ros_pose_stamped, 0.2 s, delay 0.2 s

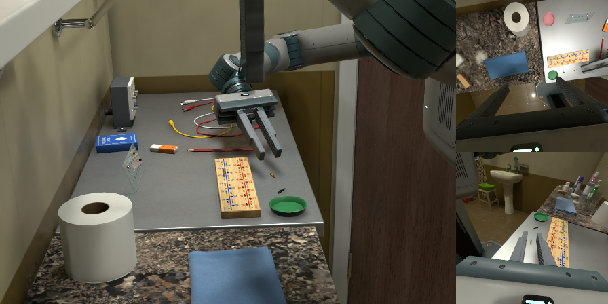R 457 -38 47, -28 87 -41, 95 31 0, 25. L 507 266 308, 0 0 -100, 0 -100 0, 128. Camera 564 1206 536, -2 -93 -36, -100 3 -3
right_pose: {position: {x: 0.4573, y: -0.0379, z: 0.0471}, orientation: {x: -0.492, y: -0.680, z: -0.319, w: 0.439}}
right_gripper: {position: 0.0249}
left_pose: {position: {x: 0.5074, y: 0.2657, z: 0.3075}, orientation: {x: 1.000, y: 0.001, z: -0.001, w: 0.001}}
left_gripper: {position: 0.1280}

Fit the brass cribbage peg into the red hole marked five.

right_pose: {position: {x: 0.4551, y: -0.0320, z: 0.0360}, orientation: {x: -0.492, y: -0.680, z: -0.320, w: 0.439}}
right_gripper: {position: 0.0169}
left_pose: {position: {x: 0.5072, y: 0.2656, z: 0.3076}, orientation: {x: 1.000, y: 0.001, z: 0.000, w: 0.001}}
